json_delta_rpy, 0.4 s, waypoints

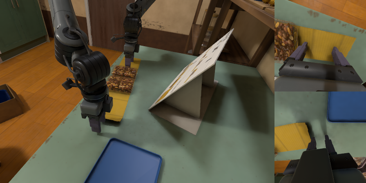R 496 -247 28, -1 0 -100, 83 -56 -1, 32. L 133 14 14, 0 0 -100, -83 56 0, 84. Base. Camera 825 -298 432, -68 37 -63, 42 90 8

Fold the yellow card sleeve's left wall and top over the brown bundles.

{"right": {"position": {"x": -16.9, "y": 11.0, "z": 2.6}, "rotation": {"roll": 2.1, "pitch": 2.8, "yaw": 0.1}}, "left": {"position": {"x": 0.0, "y": 0.1, "z": -2.9}, "rotation": {"roll": 0.0, "pitch": 0.0, "yaw": 0.1}}, "base": {"forward": -0.2, "left": -0.1, "turn_left": 0.0}}
